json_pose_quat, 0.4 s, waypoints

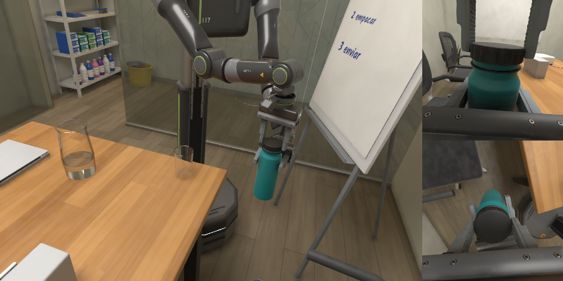R 637 -61 248, 0 0 -100, -87 -50 0, 61. L 649 -74 180, 63 -78 0, -78 -63 0, 67. Camera 1181 -563 665, -76 41 -51, 44 90 6
{"right": {"position": [0.637, -0.061, 0.248], "rotation": [0.000, -0.866, 0.499, 0.001], "gripper": 0.061}, "left": {"position": [0.649, -0.074, 0.180], "rotation": [0.304, 0.636, -0.306, 0.640], "gripper": 0.067}}

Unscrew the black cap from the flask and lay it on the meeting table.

{"right": {"position": [0.637, -0.060, 0.252], "rotation": [-0.001, -0.994, 0.107, 0.002], "gripper": 0.051}, "left": {"position": [0.649, -0.074, 0.179], "rotation": [0.304, 0.639, -0.306, 0.637], "gripper": 0.057}}
